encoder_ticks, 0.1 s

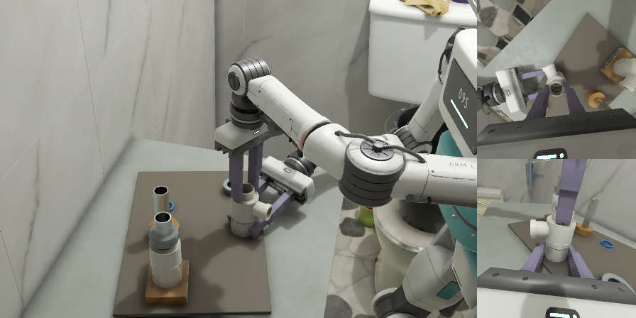R joints 8 15 -23 107 -134 40 -29, 542 -6 28, 66 69 -31, 72 -69 0, 54. L joints 93 2 -85 59 -90 95 -167, 541 -7 119, 1 0 -100, 70 72 0, 38. Torso joints 347. Base. Camera 558 913 852, 0 -81 -58, -100 -1 2
2140,2214,1785,3261,525,2507,1721,54,3105,2072,1077,2719,1022,3132,145,38,347,0,0,2048

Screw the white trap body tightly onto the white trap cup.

2141,2214,1784,3260,526,2507,1720,44,3105,2072,1076,2719,1022,3131,145,52,347,0,0,2048
